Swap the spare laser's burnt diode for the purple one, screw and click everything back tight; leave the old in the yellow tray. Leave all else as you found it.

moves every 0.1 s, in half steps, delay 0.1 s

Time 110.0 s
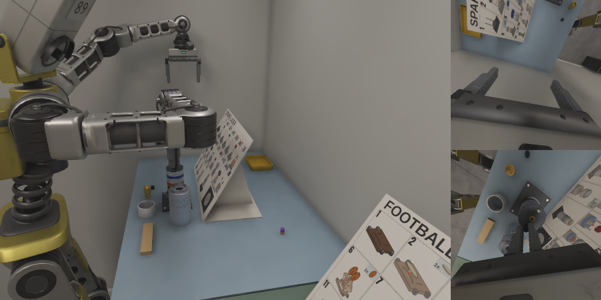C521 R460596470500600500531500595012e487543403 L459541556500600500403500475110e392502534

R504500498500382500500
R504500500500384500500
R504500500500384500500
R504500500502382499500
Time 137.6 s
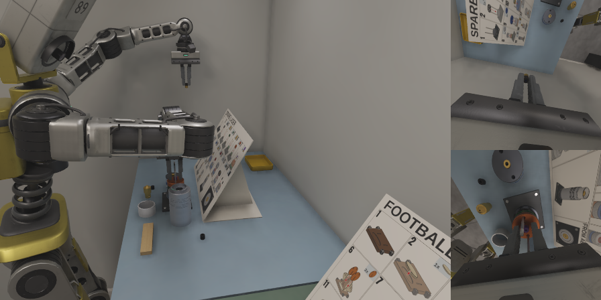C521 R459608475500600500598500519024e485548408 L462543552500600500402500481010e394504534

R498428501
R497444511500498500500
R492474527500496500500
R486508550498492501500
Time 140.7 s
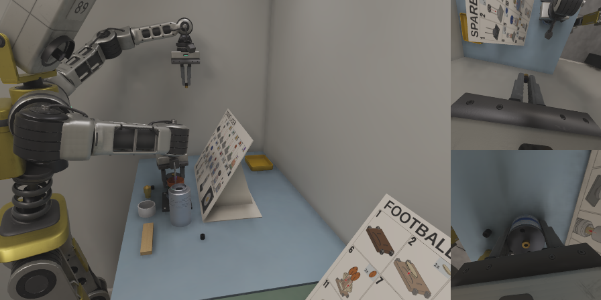C521 R452632504500600500593500538058e467561435 L462543552500600500402500481010e394504534

R500500500500500500490
R500500500500500500490
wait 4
R500480500
R500456500500502500500
R501424497500506500500
R501400493500510500500
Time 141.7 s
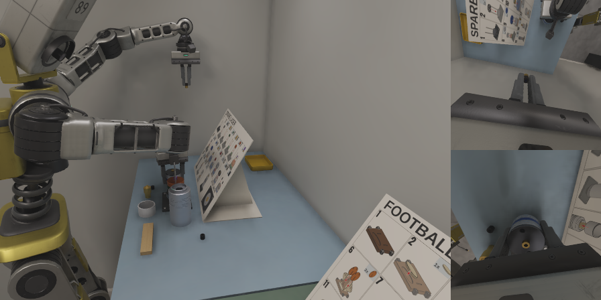C521 R452623503500600500593500536058e469557434 L462543552500600500402500481010e394504534

R504392486500510500500
R507394478500510500500
R510402468498510501500
R512414458498508501500
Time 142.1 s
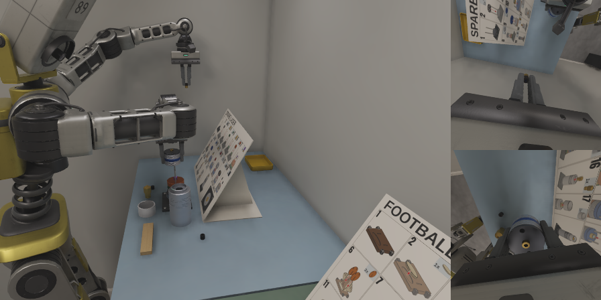C521 R453601499500600500596500529058e474545429 L462543552500600500402500481010e394504534

R513432448500508500500
R516446440500508500500
R519460429498508501500
R523474423498508501500
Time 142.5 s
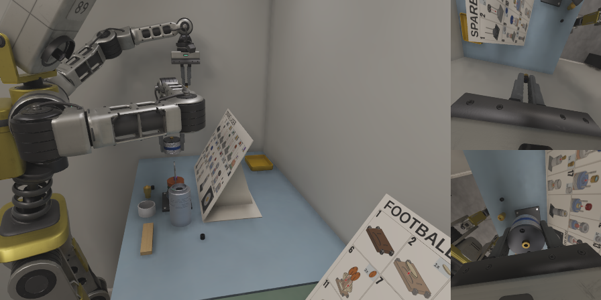C521 R457588486500600500597500523058e481539418 L462543552500600500402500481010e394504534

R518498436500508500500
R512520455500506500500
R506532477498504501500
R503528492
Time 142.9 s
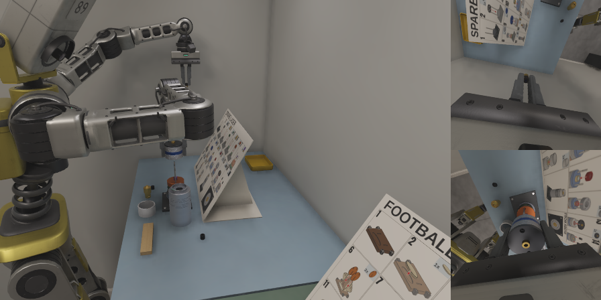C521 R460591475500600500598500518058e485541408 L462543552500600500402500481010e394504534

R499516498
hold
hold
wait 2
R500506500
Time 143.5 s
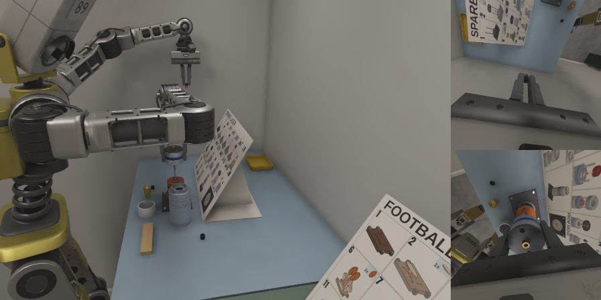C521 R459593475500600500598500518058e485542408 L462543552500600500402500481010e394504534

R500516500
R500520500
R500516500
R500510500
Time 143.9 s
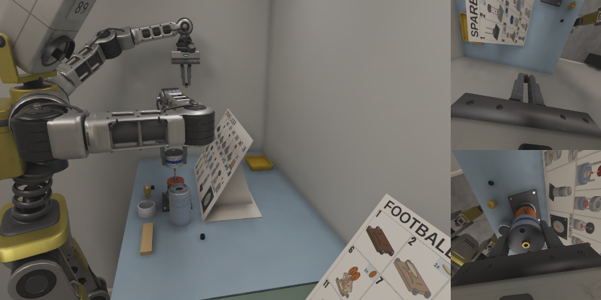C521 R459597475500600500598500518058e485544408 L462543552500600500402500481010e394504534

hold
R500498500
hold
R500500500
R500518500
R500538500
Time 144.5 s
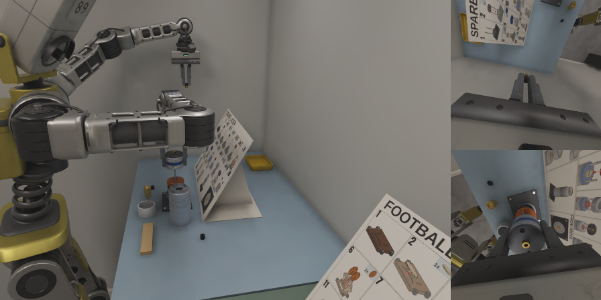C521 R460598475500600500598500518058e485545408 L462543552500600500402500481010e394504534

R500548500
R500546500
R500536500
R500522500
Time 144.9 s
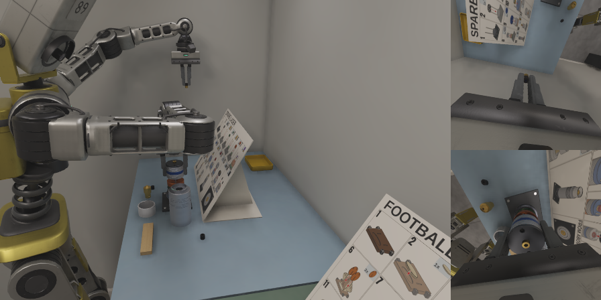C521 R460608475500600500598500518058e485550408 L462543552500600500402500481010e394504534

R500508500
hold
hold
R500502500500500500513
hold
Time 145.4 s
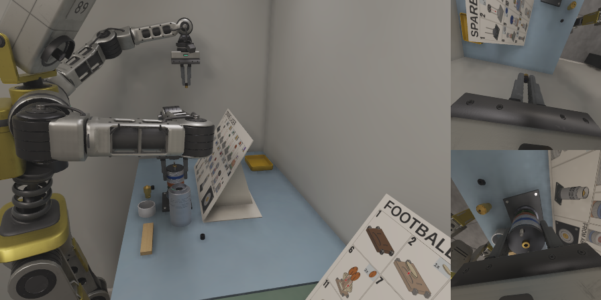C521 R459611475500600500598500518058e485551408 L462543552500600500402500481010e394504534

hold
hold
hold
hold
R500476500
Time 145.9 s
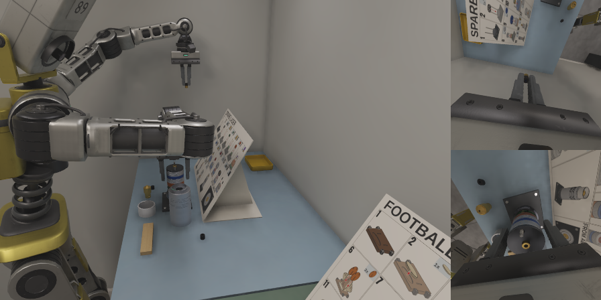C521 R459611475500600500598500518071e485551408 L462543552500600500402500481010e394504534

R500452500
R500434500500498500500
R495430503500494500500
R480444517500478500500
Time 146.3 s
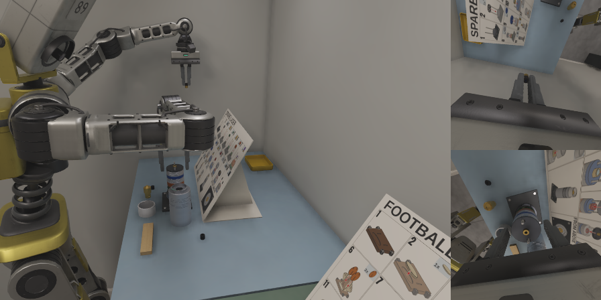C521 R459598475500600500598500520071e485545408 L462543552500600500402500481010e394504534

R460464535500458500500
R438480553500442500500
R424492565500432500463
R430508560500436500500
